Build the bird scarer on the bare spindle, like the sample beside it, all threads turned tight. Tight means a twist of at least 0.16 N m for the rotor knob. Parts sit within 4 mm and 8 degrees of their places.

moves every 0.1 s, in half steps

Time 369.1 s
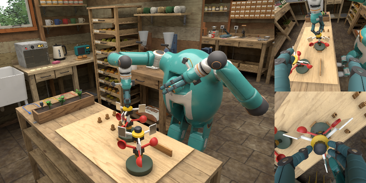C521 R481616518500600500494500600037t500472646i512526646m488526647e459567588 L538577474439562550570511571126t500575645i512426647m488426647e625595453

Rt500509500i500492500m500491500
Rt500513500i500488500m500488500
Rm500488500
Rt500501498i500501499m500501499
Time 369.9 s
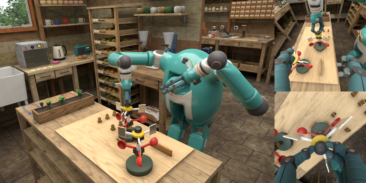C521 R481617517500600500503500600024t500479645i512520645m488519646e459567588 L538577474439562550570512571126t500575645i512426647m488426647e625595453

R499498502501584498500
R499498502501604498500e501490503
R499498502501612498500
R499498502501616498500
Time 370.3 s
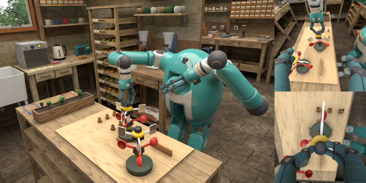C521 R481617517500600500571500570023t500479645i512519645m488519646e459566588 L538577474439562550570512571126t500575645i512426647m488426647e625595453

R499498502501616498500e500488504
R498498504501616498500
R501498503501616498500
R501498503501614498500
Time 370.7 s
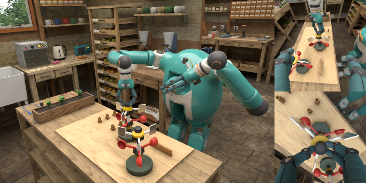C521 R481617517500600500600500492023t500479645i512519645m488519646e460564588 L538577474439562550570511571126t500575645i512426647m488426647e625595453

R501498503499614497500e500488504
R501498503499616497500
R501498503502616496500
R501498503502616496500e502488501
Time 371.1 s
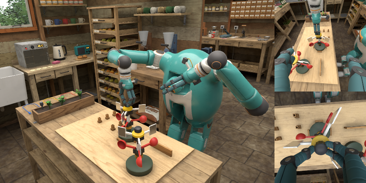C521 R480617518500600500560500420023t500480645i512520646m488519646e460562589 L538577474439562550570512571126t500575645i512426647m488426647e625595453

R504498502501614498500
R504498502501614498500
R502498501499614497500t500510497i500492498m500491497e502486501
R502498501499616497500
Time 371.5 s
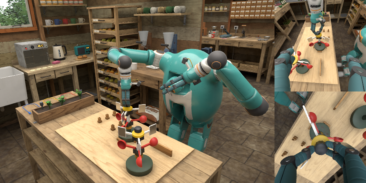C521 R481617518500600500480500402023t500480645i512520646m488519646e460560589 L538577474439562550570511571126t500575645i512426647m488426647e625595453

R503498499501616498500
R503498499501616498500
R501498498499618497500e504484500
R501498498499618497500
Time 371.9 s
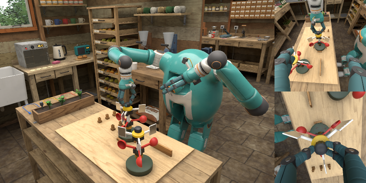C521 R481617518500600500413500450023t500479645i512520646m488519646e460557589 L538577474439562550570512571126t500575645i512426647m488426647e625595453

R500498500501616498500
R501500498502616496500
R500500500499616497500e504484500
R500498500499614497500
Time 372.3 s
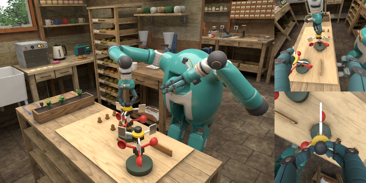C521 R481617518500600500405500532023t500479645i512520646m488519646e461555589 L538577474439562550570512571126t500575645i512426647m488426647e625595453

R500498500501608498500
R498500499501600498500
R500500500501572498500
R500498500500534500500
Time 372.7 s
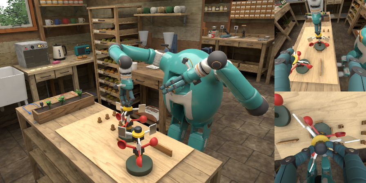C521 R481617517500600500442500581023t500479645i512520646m488519646e462553589 L538577474439562550570512571126t500575645i512426647m488426647e625595453

R500498500500508500500
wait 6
Rt500505499i500496499m500496499
Rt500501500i500499500m500499500
Rt500499500i500502500m500502500
Rt500498500i500503500m500503500
Rt500496500i500504500m500504500
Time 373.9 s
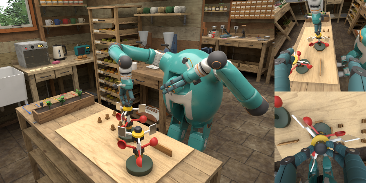C521 R481617517500600500442500582028t500477646i512522646m488521646e462553589 L538577474439562550570512571126t500575645i512426647m488426647e625595453

Rt500495499i500505500m500505500
hold
Rt500498500m500503500
hold
hold
